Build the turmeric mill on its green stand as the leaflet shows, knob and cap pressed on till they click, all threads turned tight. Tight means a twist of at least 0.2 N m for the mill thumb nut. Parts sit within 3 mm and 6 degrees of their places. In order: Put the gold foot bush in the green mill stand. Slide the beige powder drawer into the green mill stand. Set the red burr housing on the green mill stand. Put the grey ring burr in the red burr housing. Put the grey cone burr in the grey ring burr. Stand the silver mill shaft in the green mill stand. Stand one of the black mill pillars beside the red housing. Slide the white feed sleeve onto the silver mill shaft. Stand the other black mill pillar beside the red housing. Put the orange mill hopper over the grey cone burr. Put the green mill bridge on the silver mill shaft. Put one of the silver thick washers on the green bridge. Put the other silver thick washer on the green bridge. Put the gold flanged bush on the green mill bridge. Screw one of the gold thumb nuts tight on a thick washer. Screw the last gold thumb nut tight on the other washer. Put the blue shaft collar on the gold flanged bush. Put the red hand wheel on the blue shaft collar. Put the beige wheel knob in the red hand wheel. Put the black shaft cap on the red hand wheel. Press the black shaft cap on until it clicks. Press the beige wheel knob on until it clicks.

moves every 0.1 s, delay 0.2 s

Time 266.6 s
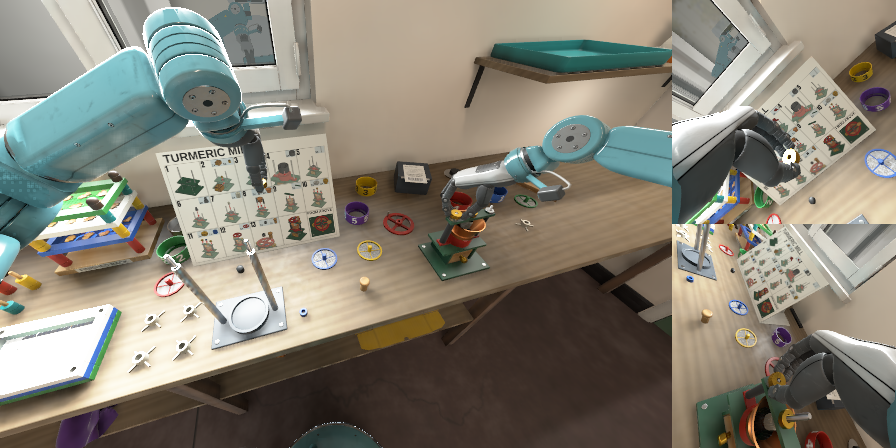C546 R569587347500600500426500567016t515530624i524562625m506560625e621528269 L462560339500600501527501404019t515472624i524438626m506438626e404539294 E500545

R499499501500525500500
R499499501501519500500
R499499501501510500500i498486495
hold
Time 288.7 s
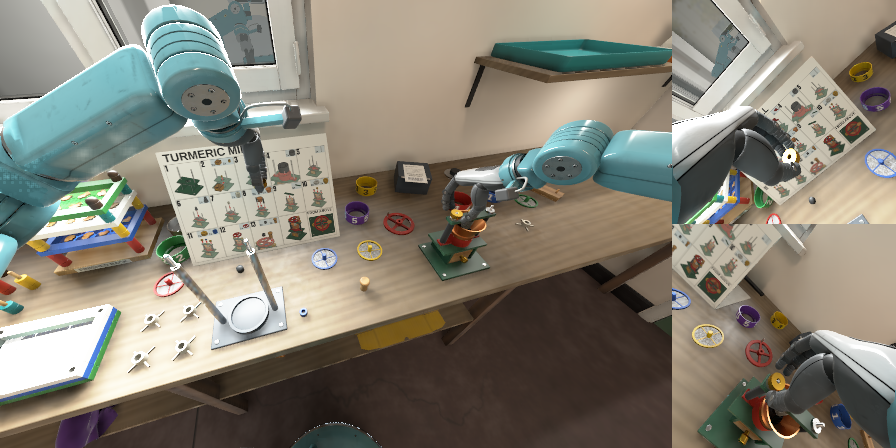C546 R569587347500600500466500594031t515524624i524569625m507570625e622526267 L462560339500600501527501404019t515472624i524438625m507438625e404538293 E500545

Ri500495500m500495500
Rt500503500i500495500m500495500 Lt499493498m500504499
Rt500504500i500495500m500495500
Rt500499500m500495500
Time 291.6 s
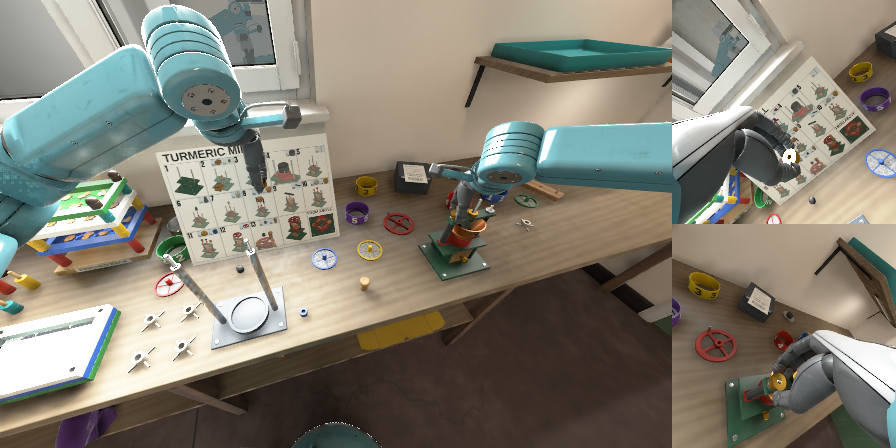C546 R569587347500600500550500587022t507527623i526562625m506565626e612522279 L462560339500600501527501404019t515472624i523438625m507438626e404538293 E500545

Rt505499501i499503501m500502500
Lt502493498m499505498
Ri500499500
Rt501500500
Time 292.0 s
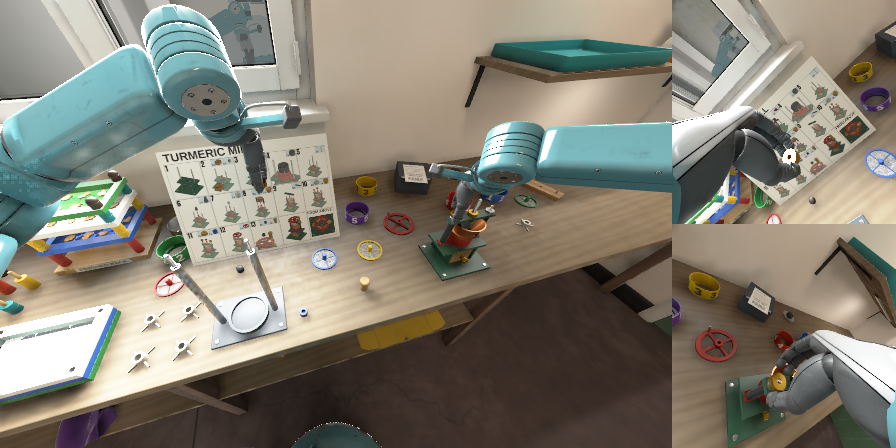C546 R569587347500600500550500587037t513521624i524573625m506573625e612522279 L462560339500600501527501404019t515472624i523438625m507438626e404538293 E500545

hold
hold
hold
R500490500 L496500496500503500500t499493499
R500481500t500503500i500498500m500497500 L492500493500506500500e486496492
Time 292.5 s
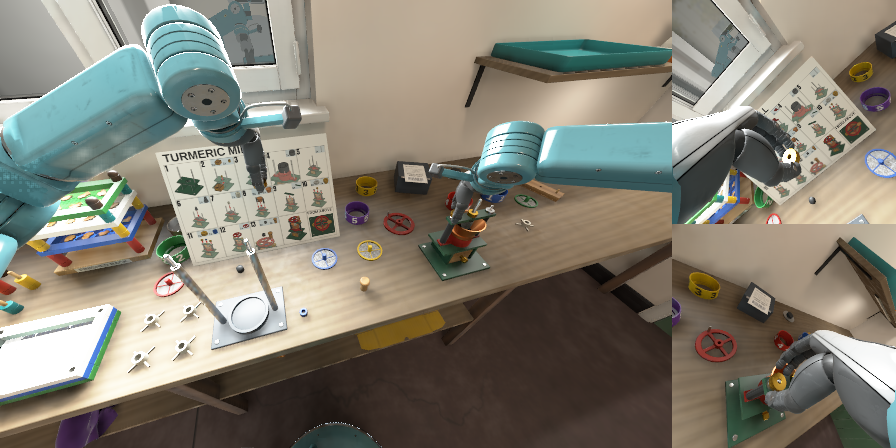C546 R569587347500600500549500587036t515521624i524572625m506573625e612522279 L462560339500600501527501404019t516472624i524438625m506438626e404538293 E500545

R496476498500498500500i500499500m500498499 L490500492500506500500e483494490
R492478496500495500500t501512497i499495499m500494498 L491499493500505500500e486494491
R483485492500493500500t500501500i499500500m500499500e497489499 Le492497495
R475492489500492500500t501507499i499497500m500496500e493491503 L498500498
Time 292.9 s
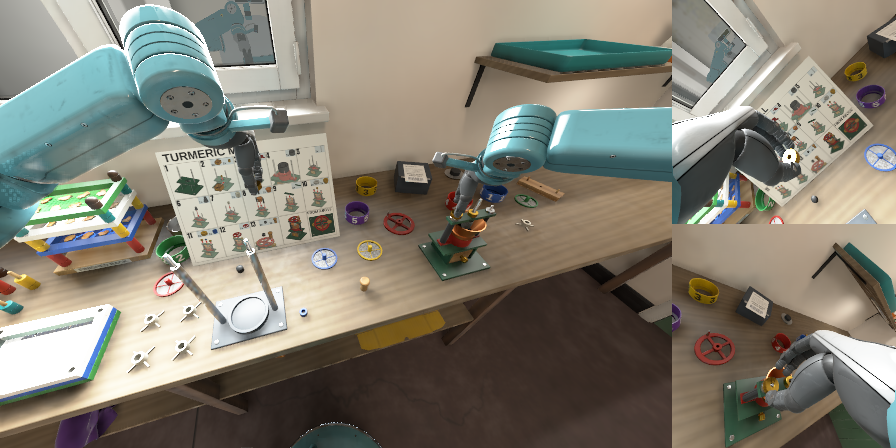C546 R569581346500600500549500587033t515523624i524571625m506571625e612519278 L460560337500600501521501402019t515472625i523438625m506438626e399537291 E500545

R464501484499489500500t500496501i500500501m500501501e490493507
R457508481499487500500t500502500i500499500m500498500 L500500500499500500500
R454513479500486500500t500496501m500501501
R453516479500485500500i501500500m500501500
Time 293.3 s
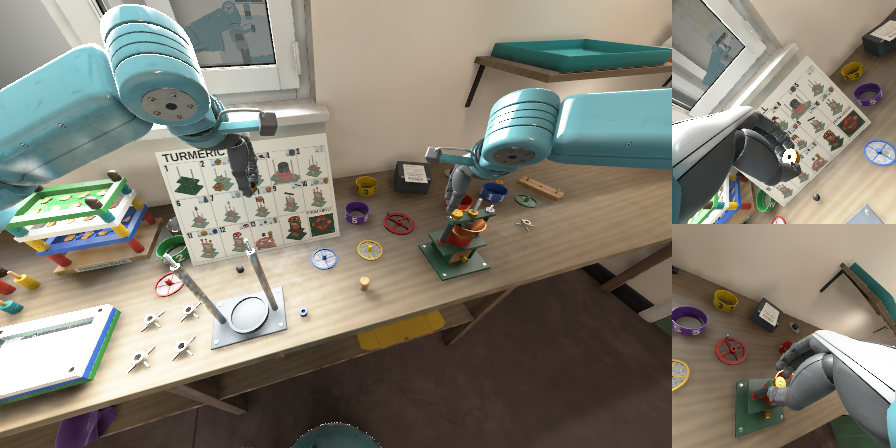C546 R559577342500600500538500593024t515529624i523569625m506567625e610516278 L458560335500600501518501402019t515472625i523438625m506438626e397536289 E500545

R452518479500485500500e479501518
R452519479500485501500m500501500e475503519
R453521478500485501500e474504519
R453522479500485500500
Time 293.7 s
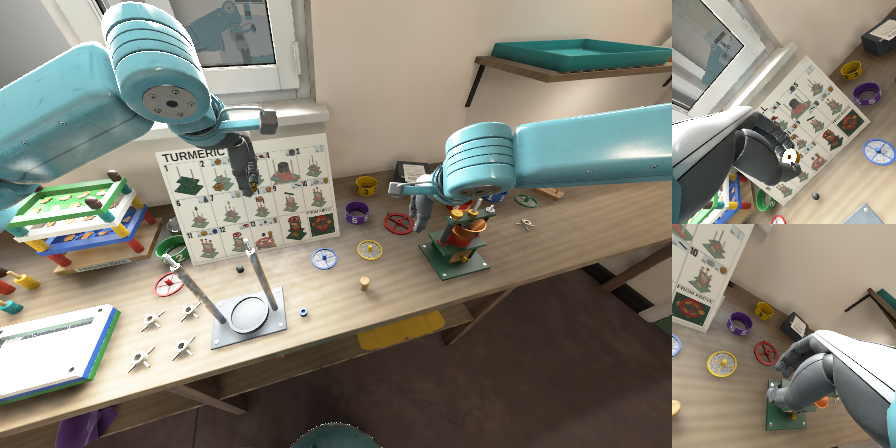C546 R537584332501600500515499599029t515526624i524569625m506569625e600516287 L458560335500600500518500402019t515472625i523438625m506438626e397536290 E500545

R453521479500485500500
R453522479499485500500
R454523479499485501500e467513517
R455523480500485501500e464514515
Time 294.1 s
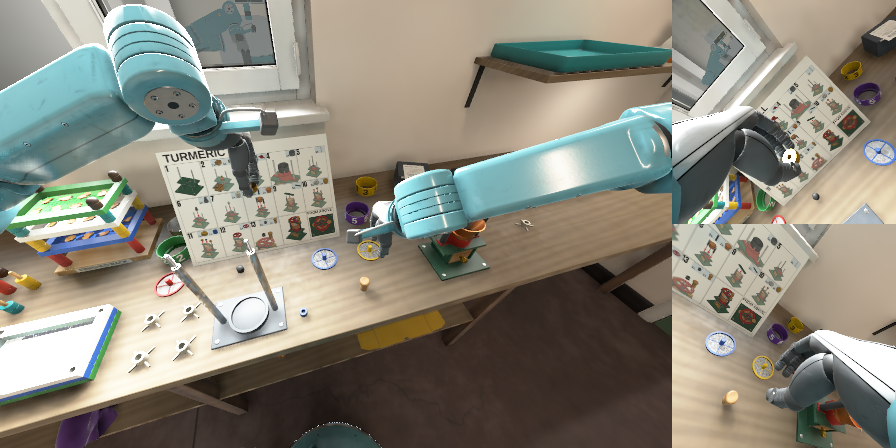C546 R520592324501600501496499600029t515525625i524569625m506569625e590519294 L458560336500600500518500402019t515472625i523438625m506438626e397536290 E500545

R455523480500485500500e461514513
R455523480500485500500e462516511
R457524480500485501500e463518508
R461523482500486501500
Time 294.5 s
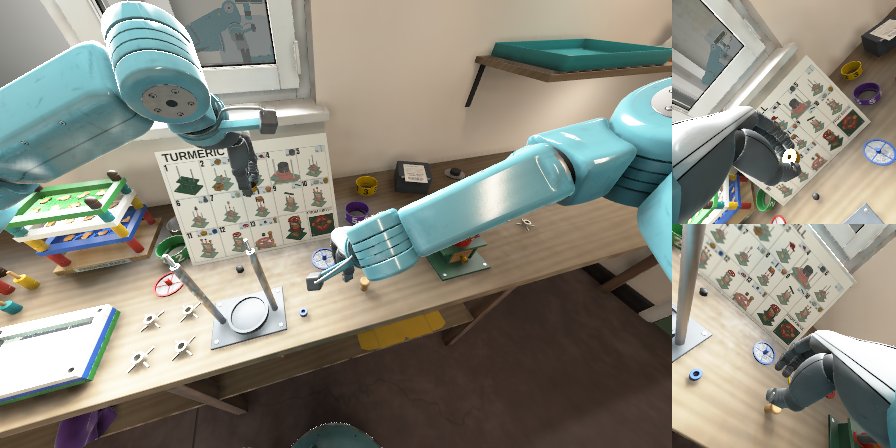C546 R498603314501600500472500596029t515525625i524569625m506569625e570526301 L458560335500600500518500402019t515472625i523438625m506438626e397536290 E500545

R468520486500489500500
R475518489500491500500
R483515492500493501500
R489513495500495501500
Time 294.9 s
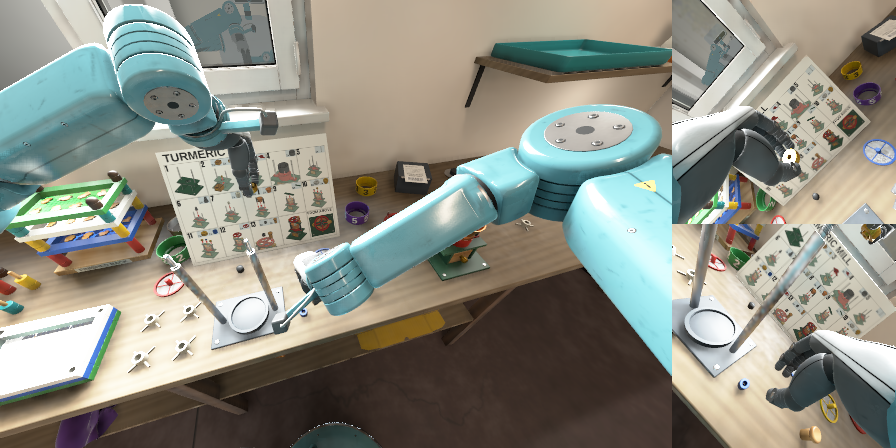C546 R484611308501600500456500590029t515525625i524569625m506569625e560532303 L458560336500600500518500402019t515472625i523438625m506438626e397536290 E500545

R495508498
hold
hold
R500499500 Lt499493498
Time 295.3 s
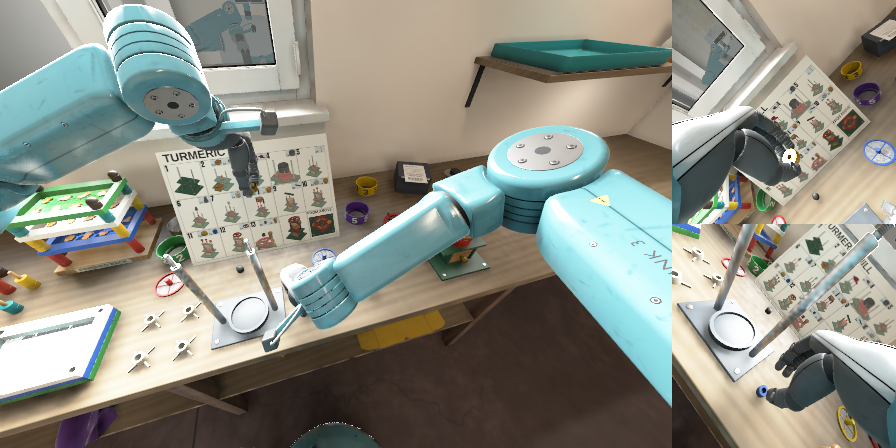C546 R479616305500600500450500586029t515525625i524569625m506569625e556537303 L458560336500600500518500402019t515472625i523438625m506438626e397536290 E500545

hold
hold
hold
R502507500e504508501
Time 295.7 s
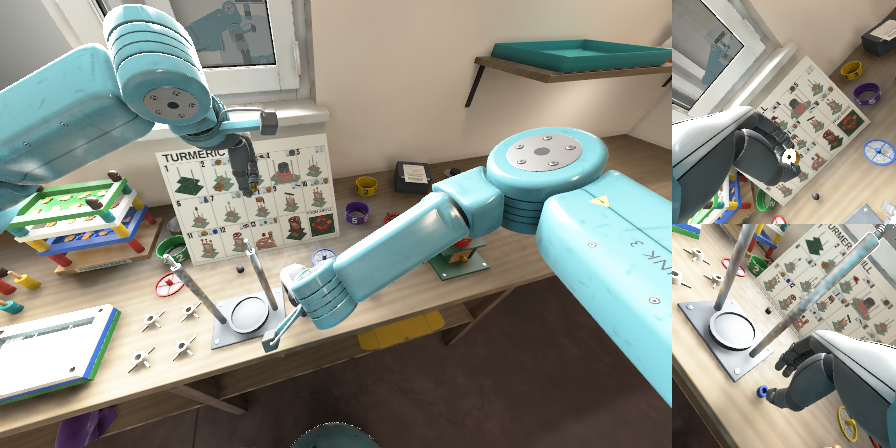C546 R479616305500600500450500586029t515525625i524569625m506569625e556537303 L458560336500600500518500402019t515472624i523438625m506438626e397536290 E500545

R503515499e506520501
R504521499e505525500
R502520500e504525499
R501517500e504522498
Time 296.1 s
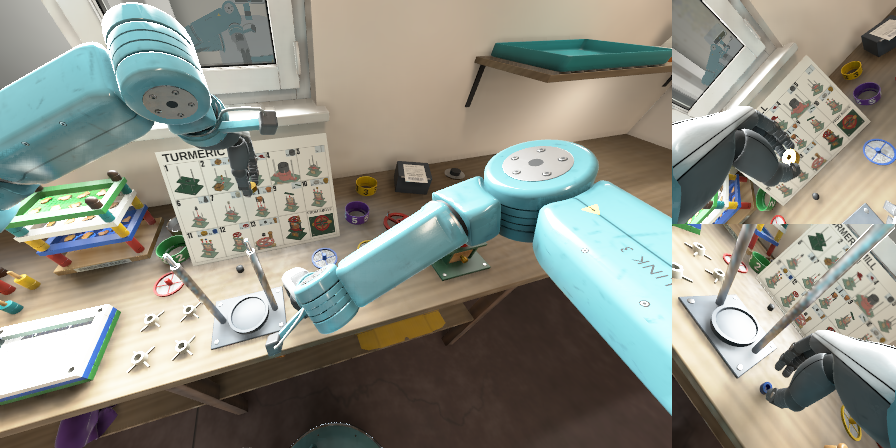C546 R480620305500600500450500586029t515525625i524569625m506569625e557540303 L458560335500600500518500402019t514472624i523438625m506438626e397536289 E500545

R500512500500499500500e503518498
R500506500e502510499
hold
hold
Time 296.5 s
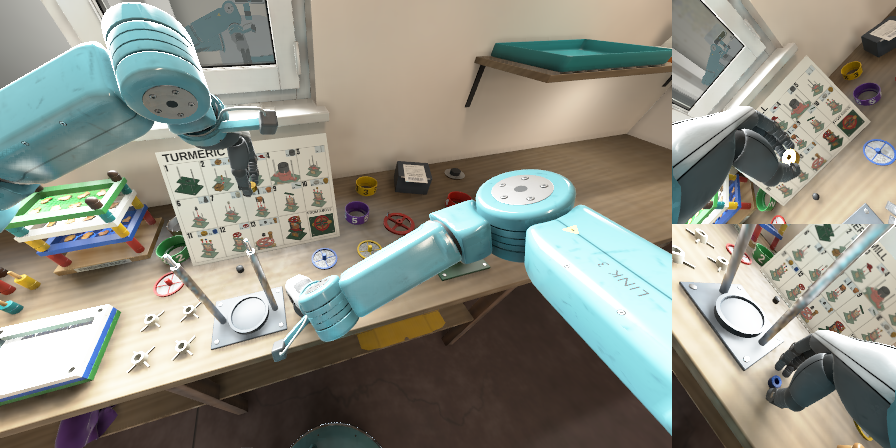C546 R480626305500600500449500586029t515525625i524569625m506569625e558549302 L458560335500600500518500402019t514472624i523438625m506438626e397536290 E500545

Rt500503500i500497500m500497500
Rt500506500i500495500m500495500
R500501500m500495500
Rt500505500i500495500m500495500
Rt500505500i500495500m500495500
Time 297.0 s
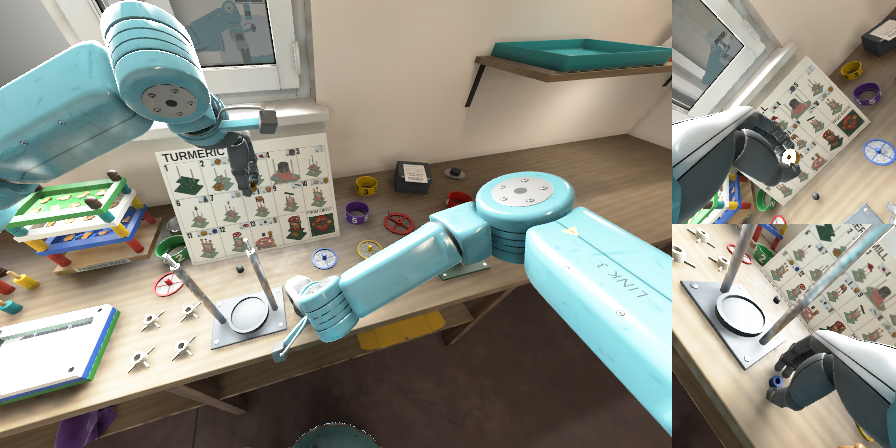C546 R480626305500600500449500586025t515527625i524567625m506567625e559550302 L458560335500600500518500402019t514472624i523438625m506438626e397536290 E500545

Rt500505500i500495500m500495500
Rt500505500i500495500m500495500
Rt500500499i499500500m500495500
Rt500504499i499498499m500499499
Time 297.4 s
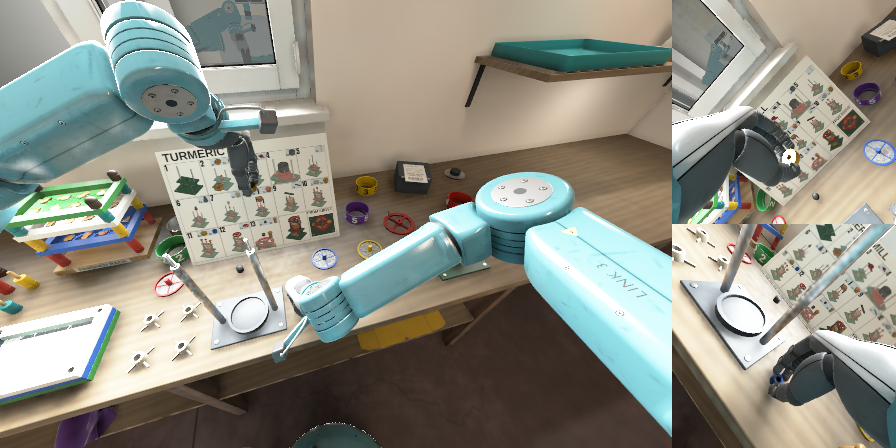C546 R480626305500600500449500586013t515533625i524561626m506561626e559550302 L458560335500600500518500402019t514472624i523438625m506438626e397536290 E500545

Rt500508497i499496498m500498498
Rt500508498i500496499m500499499
Rm500498499
hold
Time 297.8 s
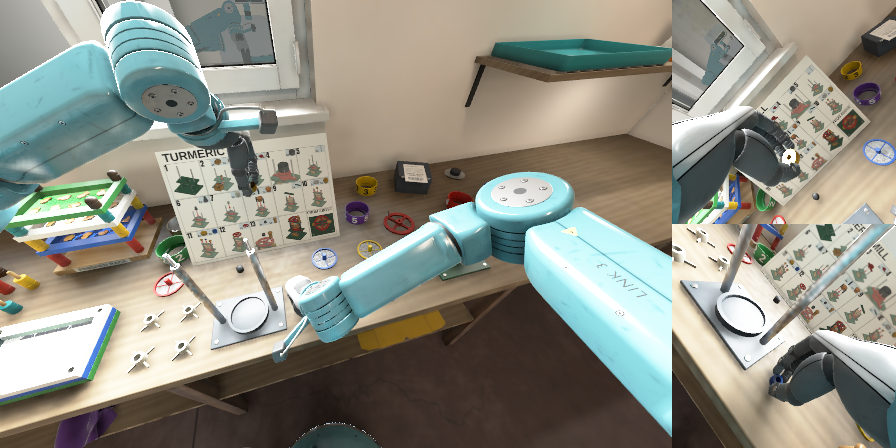C546 R480626305500600500449500586011t515533625i524560625m506559625e559550302 L458560335500600500518500402019t514472624i523438625m506438626e397536290 E500545

Rt501506499
hold
hold
R500490500
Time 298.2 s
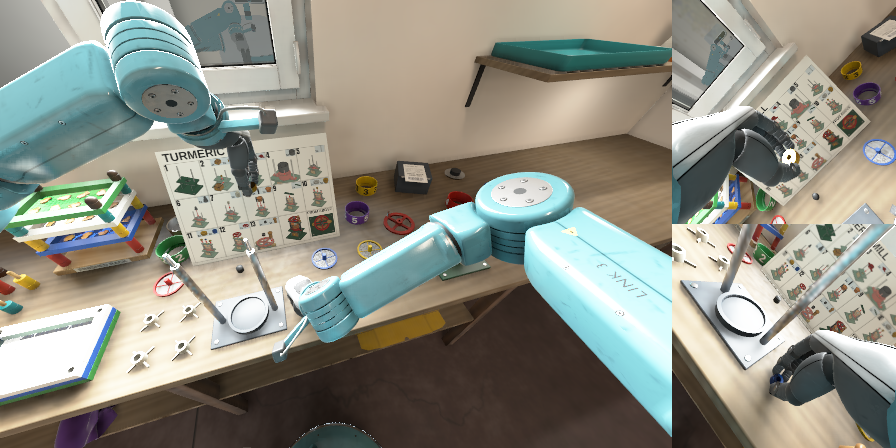C546 R480626305500600500449500586011t515534625i525560626m507559625e559550302 L458560335500600500518500402019t514472624i523438625m506438626e397536290 E500545

R501478501
R503467505
R506460509e511470501
R510454515e515464499
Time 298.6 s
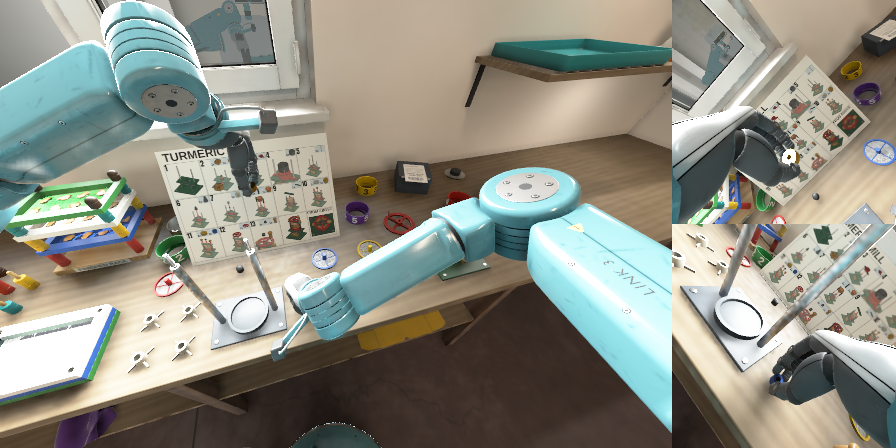C546 R480622305500600500449500586011t515534625i525560626m507559625e560548303 L458560335500600500518500402019t514472624i523438625m506438626e397536289 E500545

R513450518e521463497
R514449520e523465495
R515448521e522465492
R515448521
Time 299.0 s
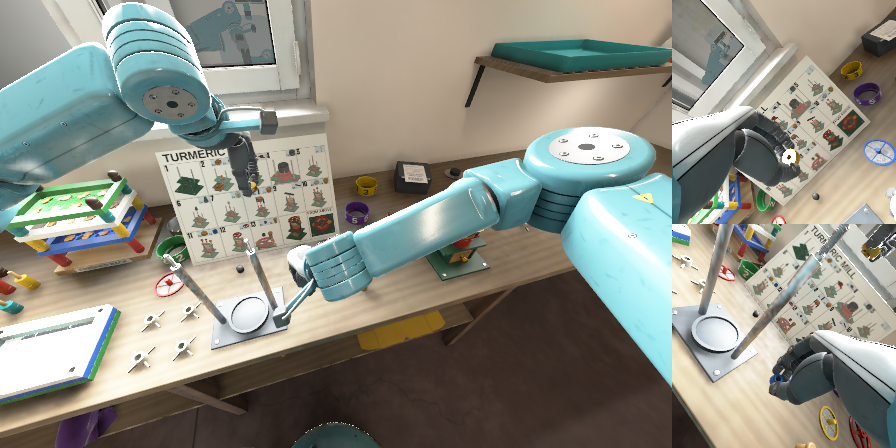C546 R485602312500600500449500586011t515534625i525560626m507559625e569531302 L458560335500600500518500402019t514472624i523438625m506438626e397536290 E500545

R515448521
R515450521
R515449522
R515449522
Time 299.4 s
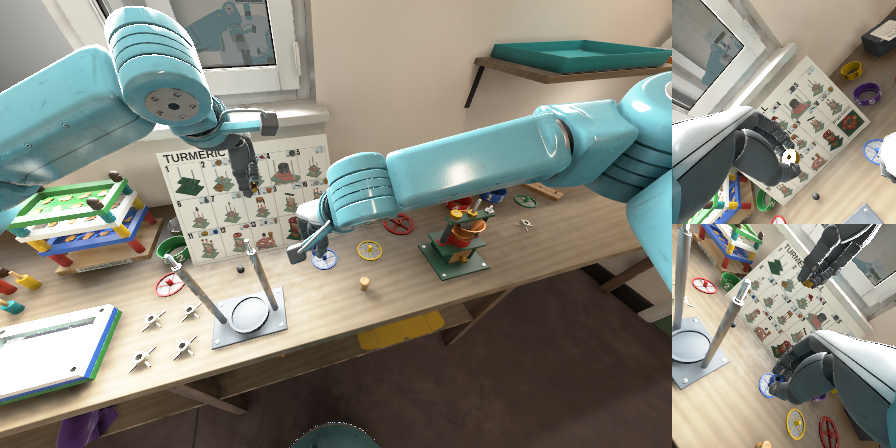C546 R491580321500600500449500586011t515534625i525560626m507559625e578519298 L458560336500600500518500402019t514472624i523438625m506438626e397536290 E500545

R515449521e511480489
R515449521e507479489
R515449522
R514451521501501500500
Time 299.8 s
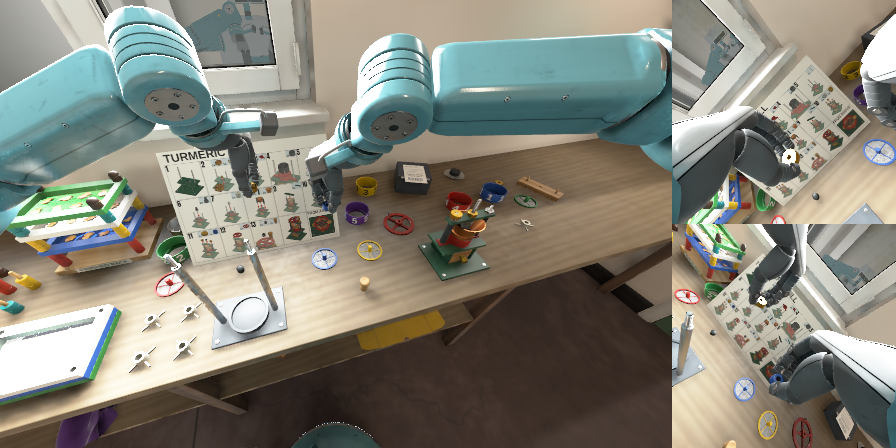C546 R497559329500600500449500586011t515534625i525560626m507559625e582511293 L458560335500600500518500402019t514472624i523438625m506438626e397536290 E500545

R513456519
R511462516
R509468513
R507476510
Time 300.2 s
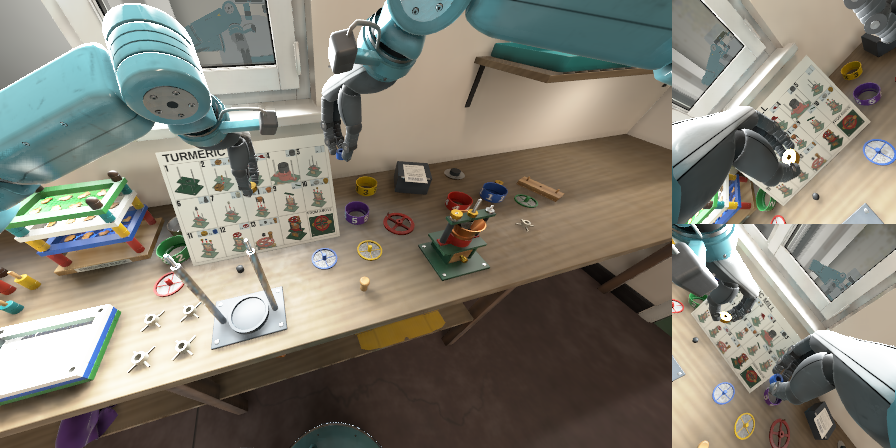C546 R503539338500600500450500586011t515534625i525560626m507559625e582506291 L458560335500600500518500402019t514472624i523438625m506438626e397536290 E500545

R505483507
R503491504
hold
hold
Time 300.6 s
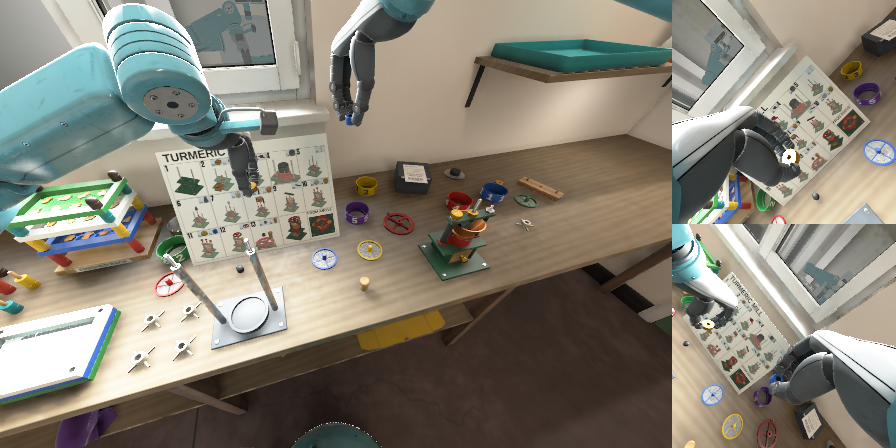C546 R506530342500600500450500586011t515534625i525560626m507559625e581504290 L458560335500600500518500402019t514472624i523438625m506438626e397536290 E500545

hold
B502498497
B507493486
B514486472
B521478458
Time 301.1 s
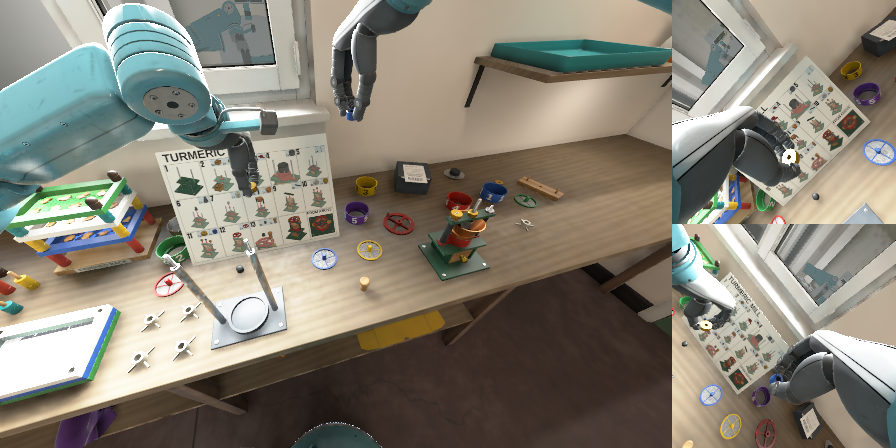C546 R506529342500600501450500586011t515534625i525560626m507559625e581504291 L459560336500600500518500402019t514472624i523438625m506438626e398536290 E500545

R503501502499500500500 B526471446
B530466437
B533463431
B535462428
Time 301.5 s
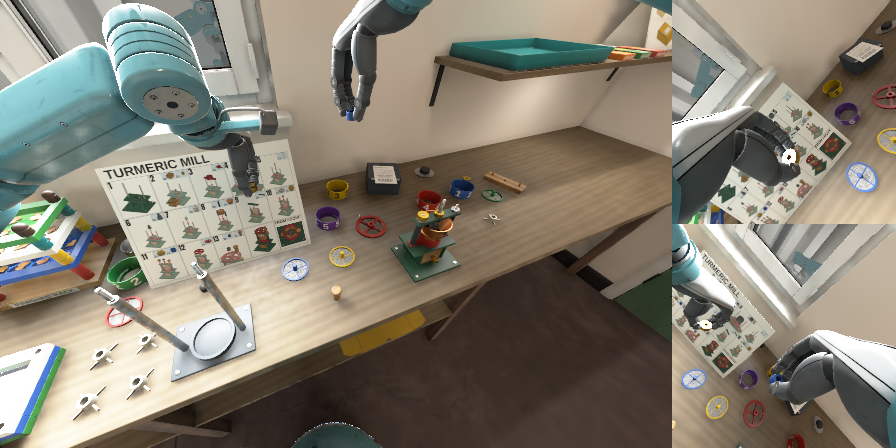C546 R506530342500600500450500587011t515534625i525560626m507559625e581504290 L459560335500600500518500402019t514472624i523438625m506438626e398536290 E500545

B534462428
B532464432
Lt501493499 B529468439
B525473449
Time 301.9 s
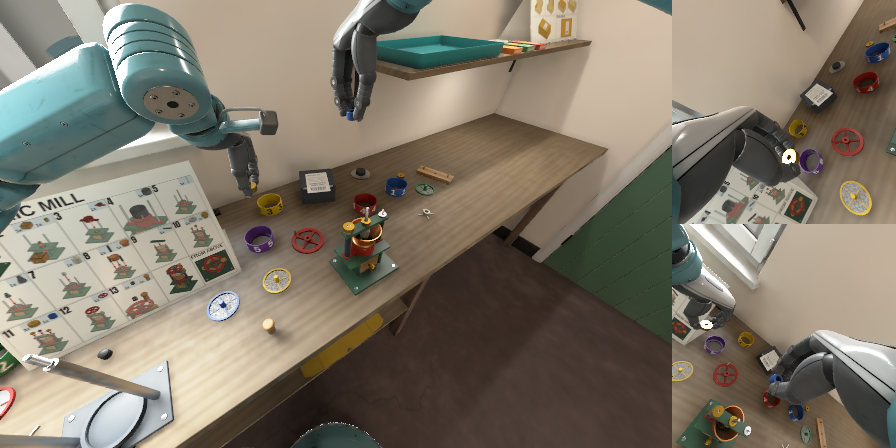C546 R506530342500600500450500586011t515534625i525560626m507559625e584504290 L458560335500600500518500402019t514472624i523438625m506438626e401536293 E500545

B519479461
B513487474
B505495488
L497500499501500499500
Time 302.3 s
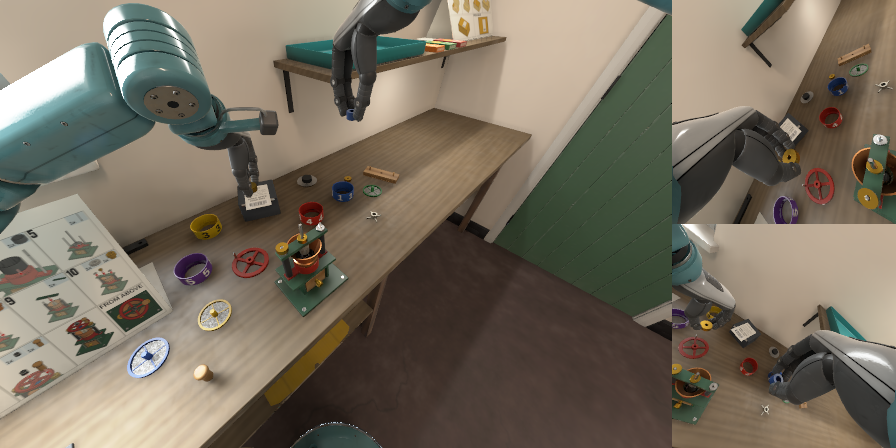C546 R506530342500600500450500586011t515534625i525560626m507559625e580504290 L458560335500600500518500402019t515472625i523438625m506438626e397536289 E500545

hold
hold
hold
L501500500
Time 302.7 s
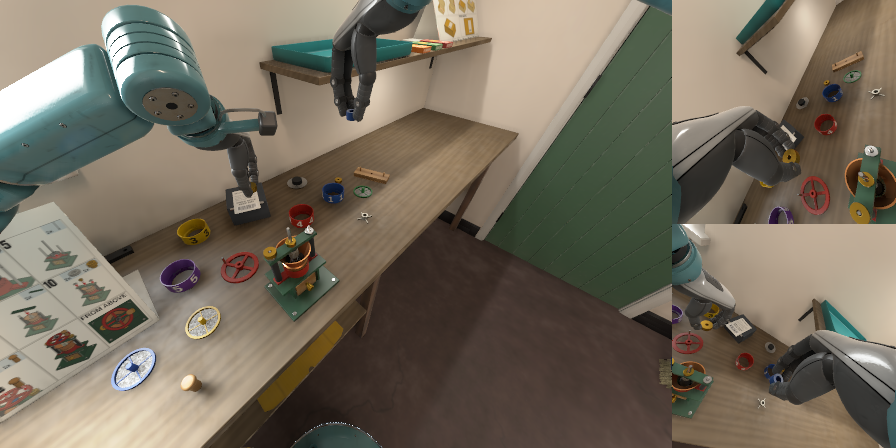C546 R506529342500600500450500586011t515534625i525560626m507559625e581504291 L458560336500600501518500402019t515472625i523438625m506438626e397536290 E500545

hold
hold
hold
L508505500e506495503
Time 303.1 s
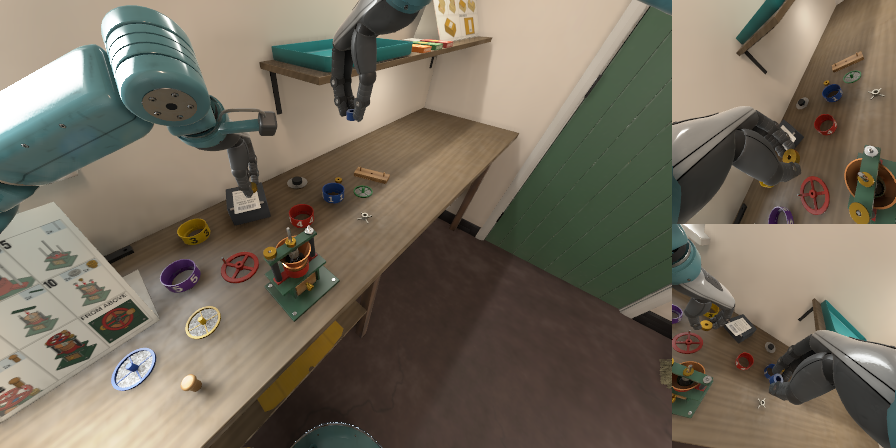C546 R506530342500600500450500586011t515534625i525560626m507559625e581504291 L458560336500600500518500402019t515472625i523438625m506438626e397536289 E500545

L517510499500499500500e510492506
L528515499500498500500e518489510
L534520499500497500500e526493514
L538523499500497500500e531500516
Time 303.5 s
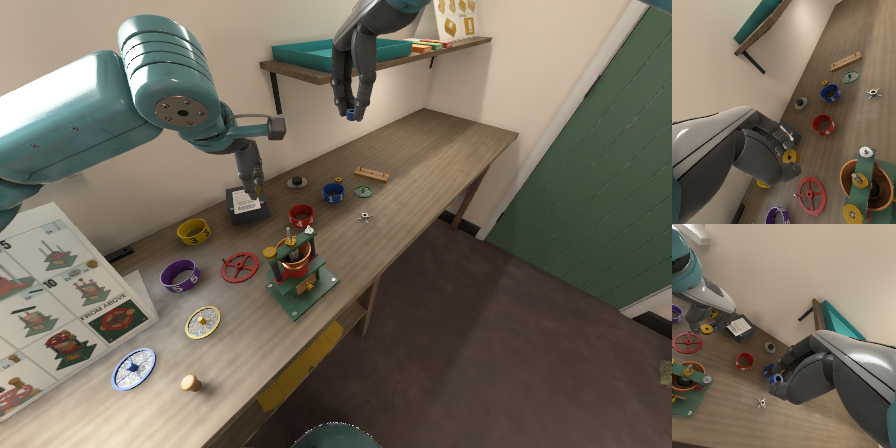C546 R506530342500600500450500586011t515534625i525560626m507559625e581504291 L462562335500600500519500402019t515472625i523438625m506438626e399535290 E500545

Rt502506498i499496499m500499500 L537525499500497500500
L532523500500497500500t500491498i499504499
L524522499t500490498m500505498
L515519499500499499500
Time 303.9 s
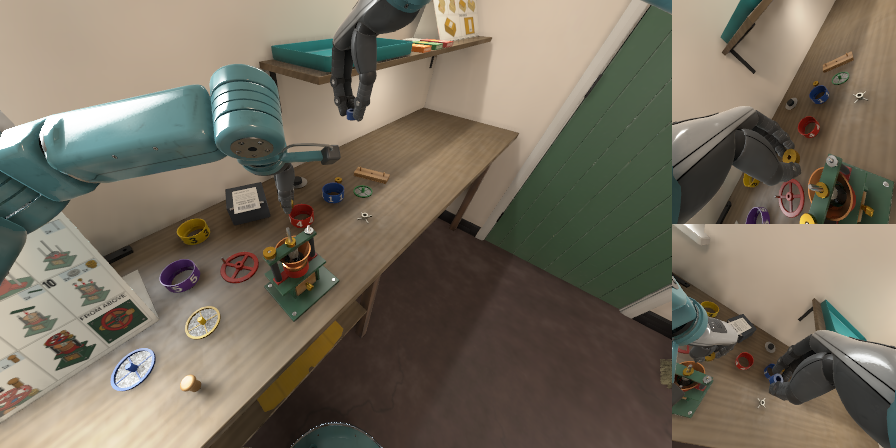C546 R506529342500600500450500586011t516534625i525561626m507560625e580503290 L478572335500600500524500403019t515472625i523438625m506438626e414535298 E500545

L508515500500499499500t500493498i500503499m500504498
Ri499495498m500498499 L503509500
hold
Rt500506498
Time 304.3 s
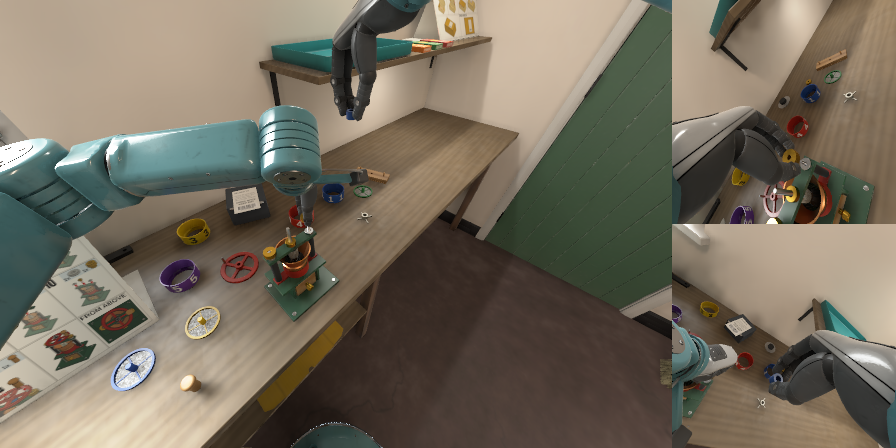C546 R506529342500600500450500586011t516535624i524561626m507560626e581503290 L484579335500600500526500403018t515472625i523438625m506438626e418538299 E500545

hold
hold
Rt501507498m499498499
hold
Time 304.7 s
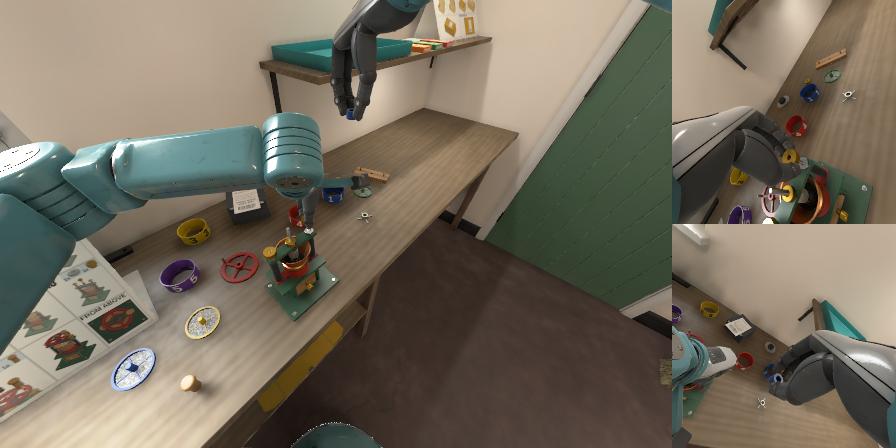C546 R506529342500600500450500586011t516534624i524560625m507559625e581503290 L484580335500600500526500403019t515472624i524439625m506438625e418539299 E500545

hold
Rm500498499
hold
Rt501508498
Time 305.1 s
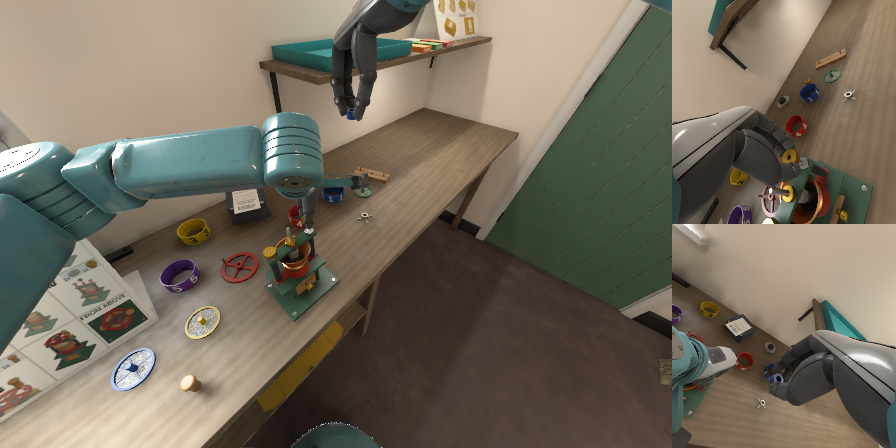C546 R506529342500600500450500586010t516534624i524560625m506559625e581504290 L484580335500600500526500403019t515472624i524439625m506438625e418539299 E500545

Ri499495498
hold
L499500500
L499502501500500501500
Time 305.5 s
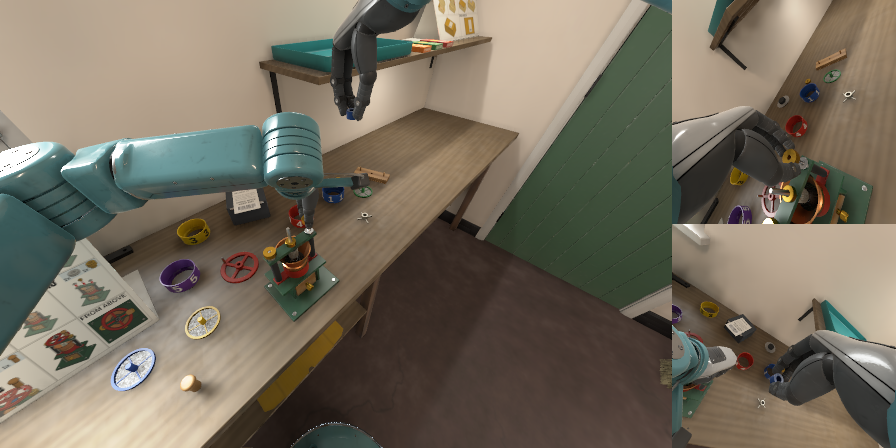C546 R506529342500600500450500586010t516535624i524561625m506559625e581504290 L484580335500600500526500403019t515472624i524439625m506438625e418539299 E500545

L500504502
L500505501500500501500
L500504501501500501500
L500504500501500501500
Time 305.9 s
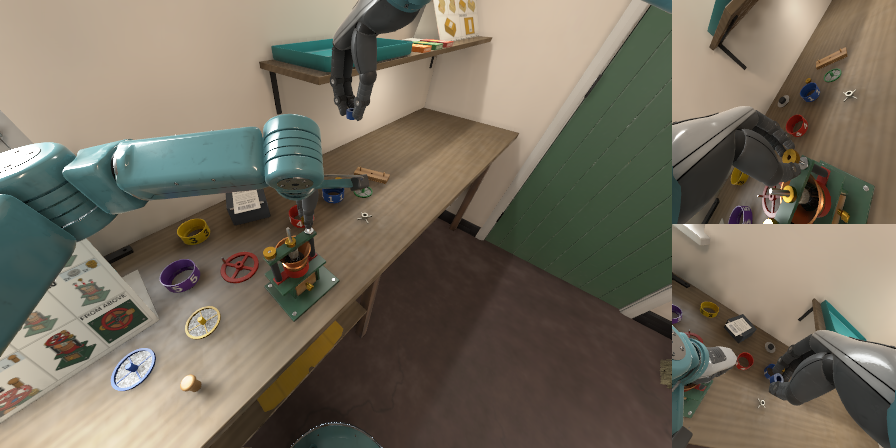C546 R506529342500600500450500586010t516535624i524560625m506559625e581504290 L484581335499600500526500403019t515472624i524439625m506438625e418540299 E500545

L500504500500500501500
L500505500
L500505500
L500505500
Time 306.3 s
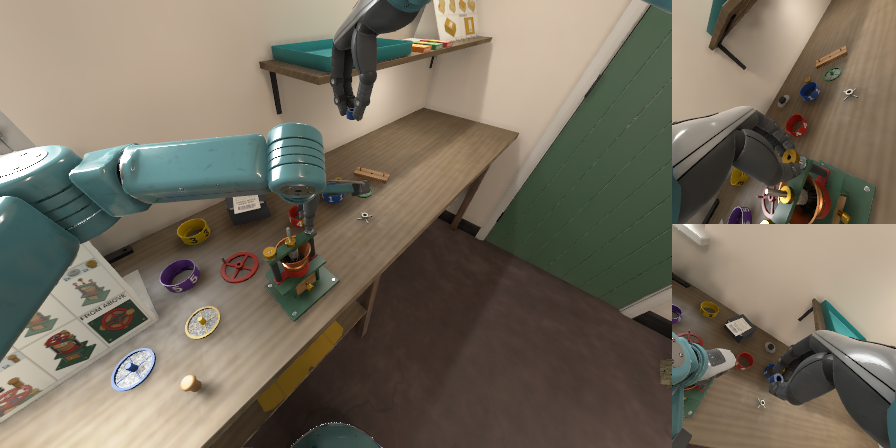C546 R506529342500600500450500586010t516535624i524560625m506559625e581504290 L484583335498600501526501403019t515472624i524439625m506438625e418540299 E500545

L500505500
Rt500507498 L500505500
L500504500t500496499i500501499m500502499
Lt500499500i500501500m500501500
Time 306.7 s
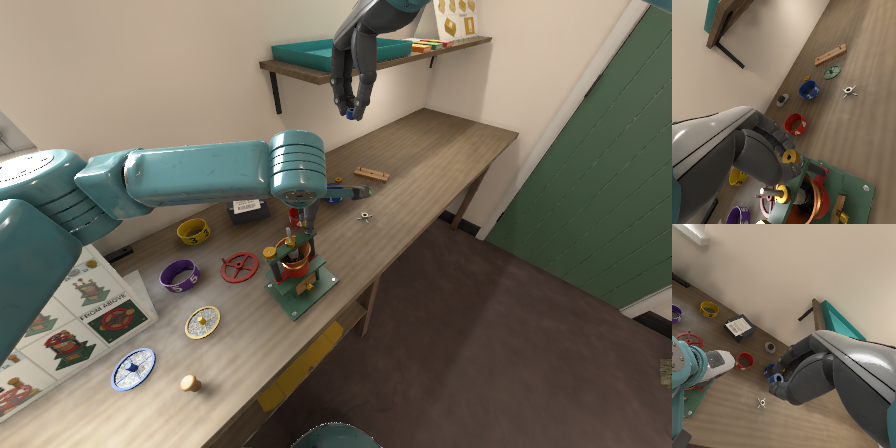C546 R506529342500600500450500586010t516535624i524560625m506559625e581504290 L484585335498600501526501403019t515472624i524439625m506438625e419542300 E500545

Lt500501500i500499500m500499500
L499500500t500502500i500498500m500498500
Lt500502500i500497500m500497500
Lt500503500i500497500m500497500
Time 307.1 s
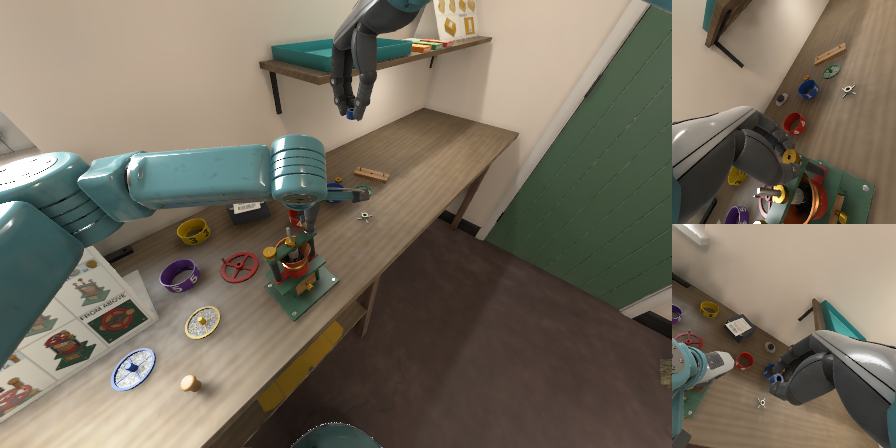C546 R506529342500600500450500586010t515535624i524560625m506559625e581504290 L484586335498600501526501403021t515473625i524438625m506437626e418542299 E500545

Lt500507500i500492500m500492500
Lt500505500
Lt500502500i500494500
hold
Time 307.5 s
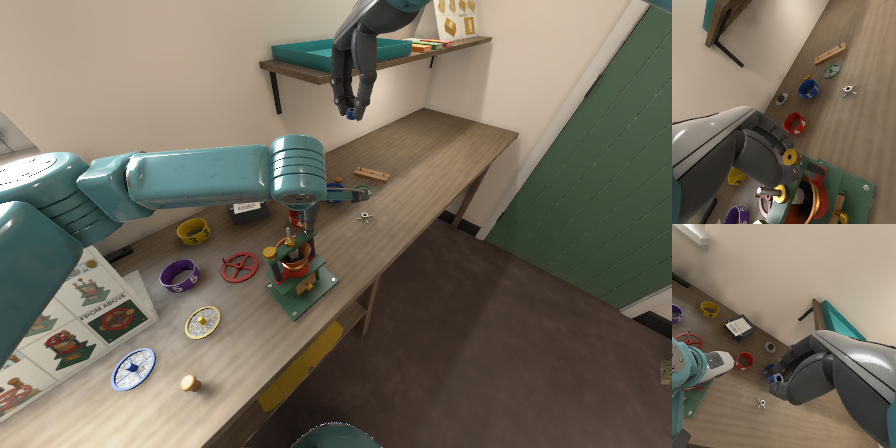C546 R506529342500600500450500586010t515535624i524560625m506559625e581504290 L483586335498600501526501403028t515477625i524434625m506433626e418542299 E500545

Lm500499500
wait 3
L499502504500500499500
L497504508500500498500
L494503508
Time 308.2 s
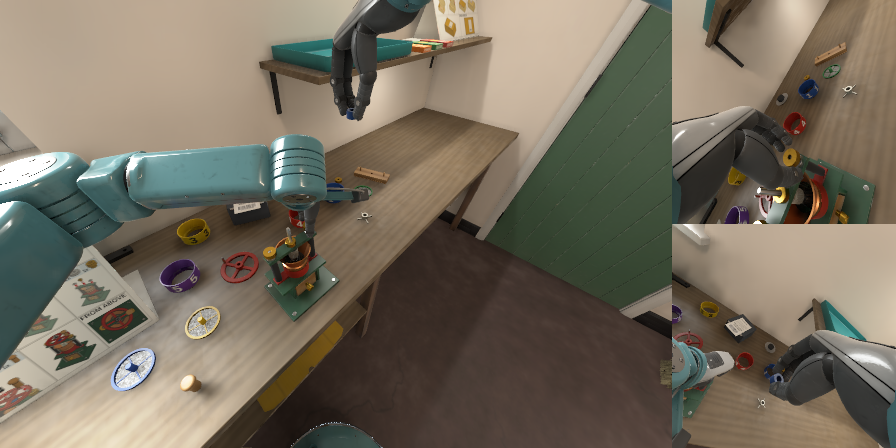C546 R506529342500600500450500586010t515535624i524560625m506559625e581504290 L483586335498600501526501403036t515479625i524428625m506428626e418542299 E500545

L492501506
L490500506500500500500t500497499
L491500507t501495499e492496497
L493500508t501494499
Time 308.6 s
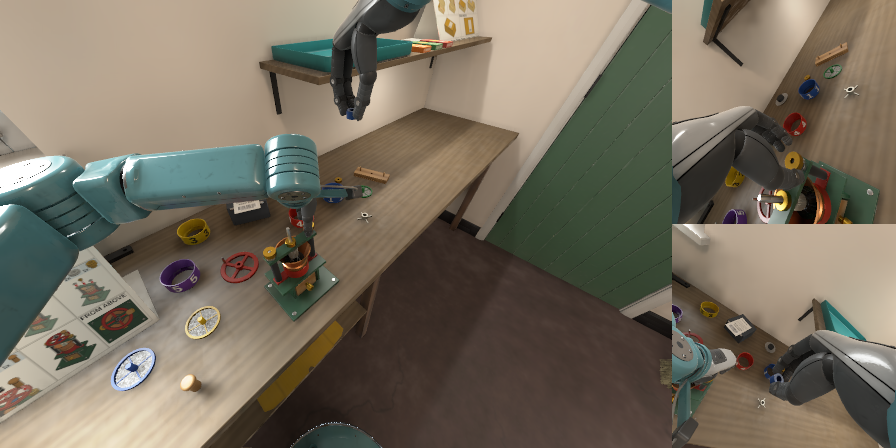C546 R506529342500600500450500586010t515535624i524560625m506559625e580504291 L482587338500600500526500403039t515483625i524428625m506428626e416543299 E500545

L495499509t501492499
L498500511t502491499
L501500511t503490499
L505499509t505491499
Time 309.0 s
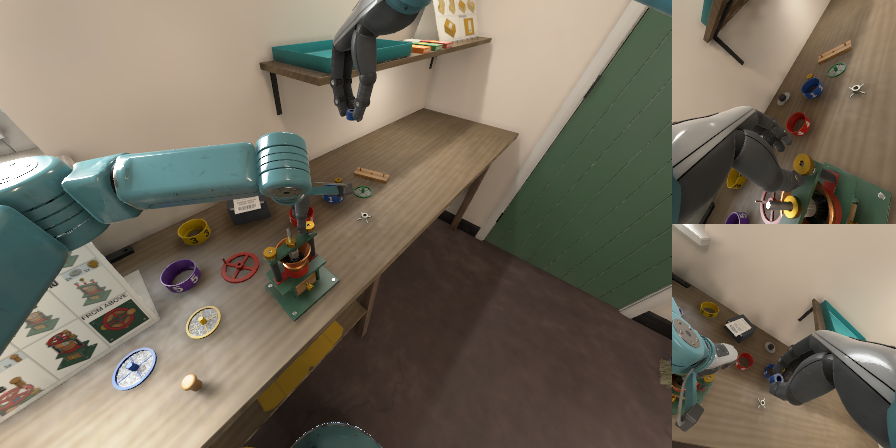C546 R506530342500600500450500586010t515535624i524560625m506559625e581504291 L479587341500600500525500403040t513484624i524428625m506428626e414542298 E500545

L508499508t506493500
L510499506t506496500
L512500503t506500501
L512501499t505503501
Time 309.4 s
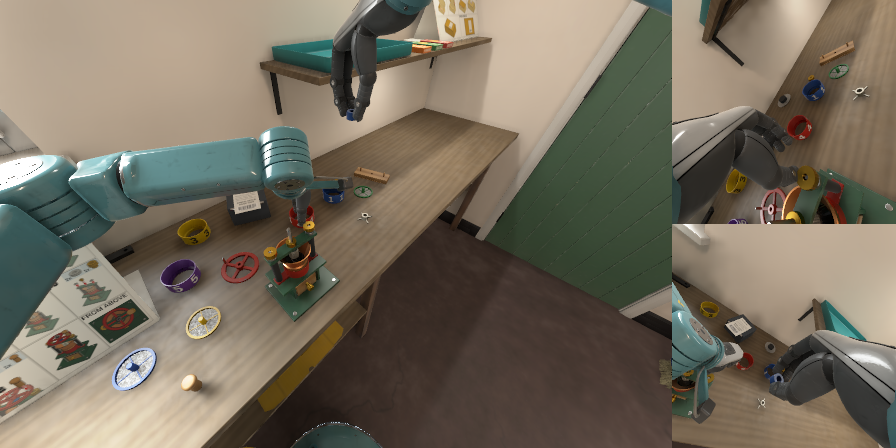C546 R506530342500600500450500586010t515535624i524560625m506559625e581504291 L479587344500600500525500403030t512473623i524428625m506428626e416542299 E500545

L510501496t504506501
L509501494t503508501
L507501492t502509501
L505501490t500511502
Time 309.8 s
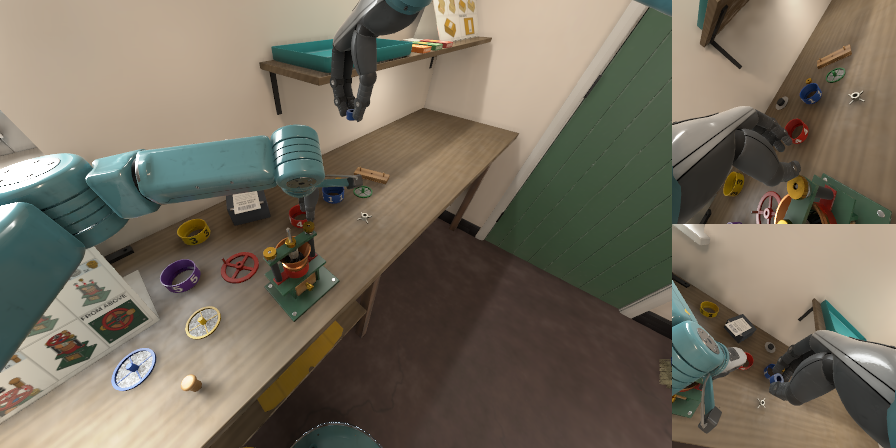C546 R506530342500600500450500586010t515535624i524560625m506559625e581504290 L483587345500600500526500403027t518470623i524428625m506428626e420542300 E500545

L502501489t498511501
L499501489t495511501
L496500490t494508501
L493500492t493505500
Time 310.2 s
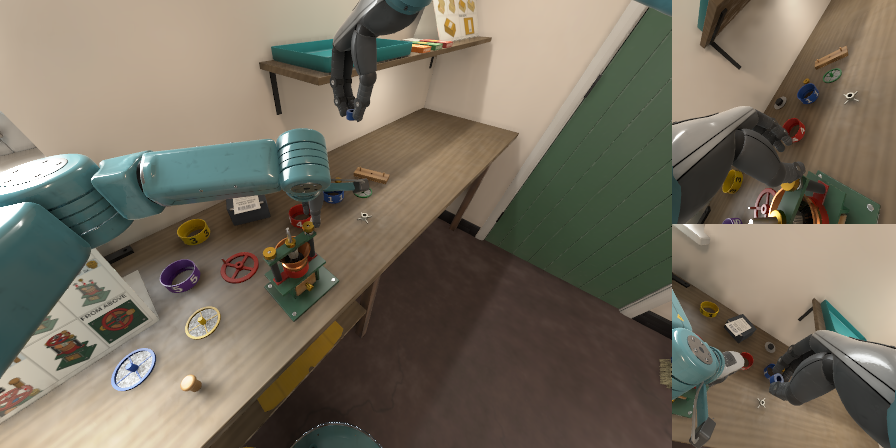C546 R506530342500600500450500586010t515535624i524560625m506559625e580504290 L485587342500600500526500403033t521476624i524428625m506428626e420543300 E500545

L491500495t493502500
L491500498t495499499
L491500500t497497500
L491500503t498495500
